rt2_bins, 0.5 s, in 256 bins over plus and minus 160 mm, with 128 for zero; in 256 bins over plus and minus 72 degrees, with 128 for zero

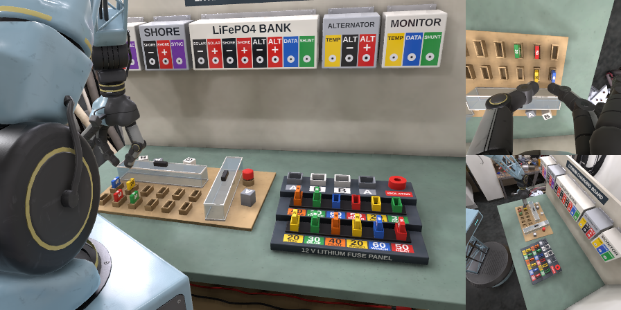R 442 508 106, -4 5 -100, -47 88 7, 16, tips 0 -21 176, 30 125 157, 0 18 178, -30 119 162. Camera -12 -388 527, 63 66 -41, 70 -71 -6

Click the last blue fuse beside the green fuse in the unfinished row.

0 120 146 104 128 128 128 228 128 128 128 128 128 128 128 128 128 128 128 128
